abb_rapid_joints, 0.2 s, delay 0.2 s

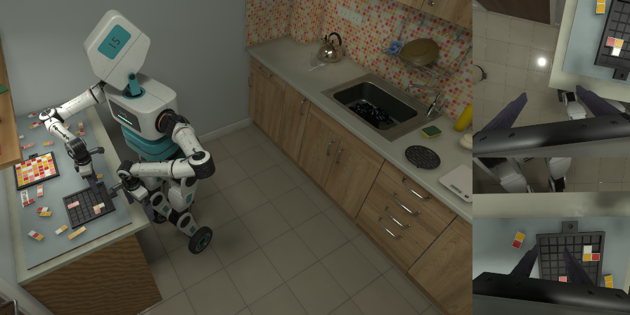R joints 75 22 -83 110 77 -96 -64, 377 -43 66, 1 0 -100, 49 87 1, 63. L joints 119 66 -124 130 95 -77 61, 340 270 106, 0 0 -100, 0 -100 0, 128. Torso joints 394. Base. Camera 705 1091 1256, -55 -43 -72, -63 78 1
T_ROB_R: MoveAbsJ [75.5,22.4,-82.7,110.2,77.5,-95.9,-64.4], vmax, fine, tool0;
T_ROB_R: g_MoveTo 62.8;
T_ROB_L: MoveAbsJ [119.0,65.6,-123.5,130.5,94.6,-77.4,60.9], vmax, fine, tool0;
T_ROB_L: g_MoveTo 128.0;
Set_torso [393.9];
Set_base [0.0,0.0,0.0];

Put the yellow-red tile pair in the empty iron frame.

T_ROB_R: MoveAbsJ [76.5,32.1,-84.5,120.5,79.4,-94.4,-104.7], vmax, fine, tool0;
Set_base [-0.2,0.0,0.0];
